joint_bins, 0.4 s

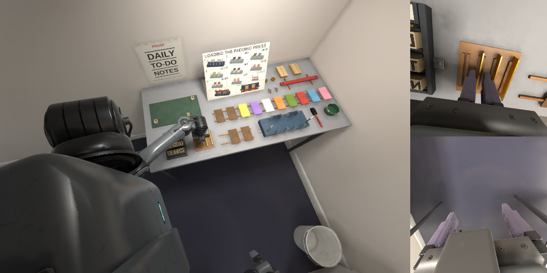R joints -23 13 -13 121 53 -99 -36, 275 -280 956, 0 0 -100, 0 -100 0, 94. L joints -16 0 25 95 -35 -78 -91, 295 365 837, 0 0 -100, 98 -19 0, 16. Torso joints 632. Base. Head 66 69. Camera 183 51 1739, 15 33 -93, 91 -41 0

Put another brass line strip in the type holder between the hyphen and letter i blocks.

128 128 128 128 128 128 128 255 127 129 125 128 130 129 130 0 128 128 128 128 128 128
